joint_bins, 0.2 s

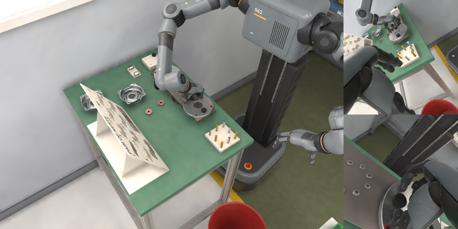R joints 56 51 -74 82 -75 93 49, 421 -141 63, 1 2 -100, -99 17 0, 19, tips 17 22 108, 26 71 109, 6 44 74, -13 40 66. L joints 7 78 7 106 118 -93 -67, 449 380 241, 0 0 -100, 0 100 0, 96, tips 17 13 122, 29 -106 123, 6 -107 125, -18 -107 121. Torso joints 738. Base. Camera 1110 502 1124, -41 -47 -78, -74 68 -3

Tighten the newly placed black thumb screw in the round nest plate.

145 114 113 130 103 152 70 48 128 128 128 128 128 128 128 128 128 128 128 128 128 128 128 128 128 128 128 255 128 128 128 128 128 128 128 128 128 128 128 128 128 128 128 128
